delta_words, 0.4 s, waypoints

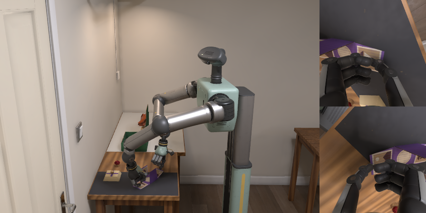R -2 1032 1891, -12 98 -16, -59 -20 -78, 1, tips 0 -7 149, 23 11 108, 0 12 109, -23 11 108. L -132 1058 1721, 21 94 28, -58 35 -74, 0, tips 0 -3 144, 23 -11 108, 0 -11 108, -23 -11 108. Base. Camera 1073, 0 31 95, 100 0 0

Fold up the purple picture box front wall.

R left 15 up 31 near 20 tipaway 0 close 1t500509496i500500500m500501501r500500500 L right 2 down 4 away 1 ccw 1 open 3t500513506i500500501m500499500r500500501 B500500500
